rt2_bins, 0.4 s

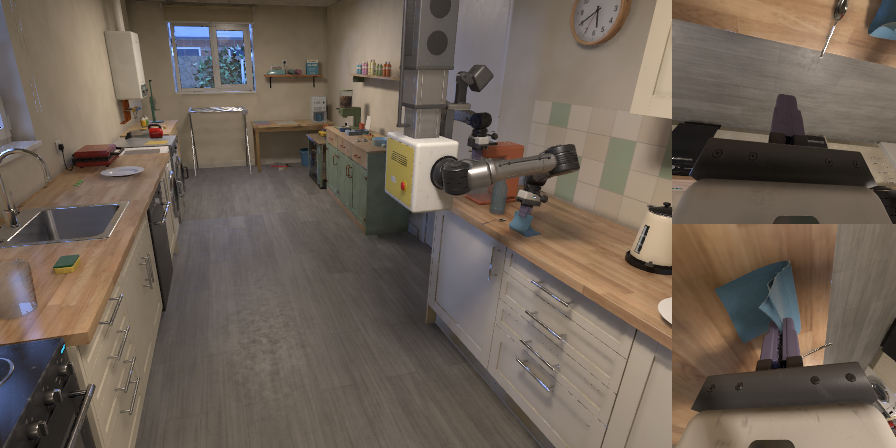R 494 -71 83, -24 -6 -97, -97 -2 24, 3. L 389 184 291, 0 0 -100, 0 -100 0, 0. Base. Camera -781 -1555 723, 25 90 -36, 96 -27 0

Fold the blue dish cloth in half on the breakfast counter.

0 162 130 97 125 196 127 242 128 128 128 128 128 128 254 128 128 128
